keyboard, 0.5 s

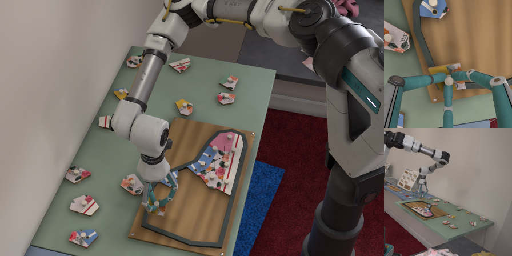R -92 1346 962, 0 100 0, 56 0 -83, 9, tips 0 -10 199, 11 6 199, -9 6 199. Base. Camera 1420, 0 73 68, 100 -1 0

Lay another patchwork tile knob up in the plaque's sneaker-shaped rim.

> f21 s4 e3 x9 thumb 0 0 1 index -1 0 0 middle 1 1 0
